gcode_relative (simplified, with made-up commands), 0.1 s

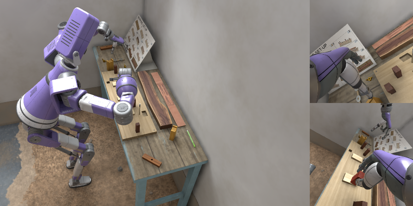R 394 -21 945, 0 -1 -100, 15 99 -1, 16, tips 15 31 124, 24 62 125, 6 62 125, -10 43 56. L 466 337 970, 0 0 -100, -100 0 0, 93, tips 15 7 124, 24 -101 125, 6 -101 125, -10 -40 66. Base. Camera 109 -1254 2107, 28 64 -72, 94 -33 7

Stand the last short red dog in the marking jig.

T1 G91 G1 X-5.2 Y24.4 Z0.1 A0.2 B0.0 C0.7 S1.4
T2 G91 G1 X-3.7 Y9.9 Z0.1 A0.0 B0.0 C0.0 S92.6
